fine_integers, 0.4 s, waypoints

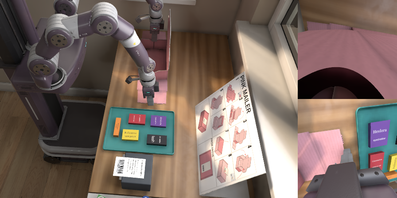R 482 -164 755, 14 -17 -98, 2 -99 17, 0. L 483 226 813, 1 0 -100, -1 -100 -1, 0. Base. Camera 472 -904 1766, 0 60 -80, 100 5 4
48160,-16397,75512,29638,457,2090,0,48255,22563,81251,-31365,172,-197,0,0,0,0

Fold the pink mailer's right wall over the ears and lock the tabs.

48332,-15467,78015,29263,458,2116,12,48305,22558,80390,-31402,167,-138,0,12,6,0
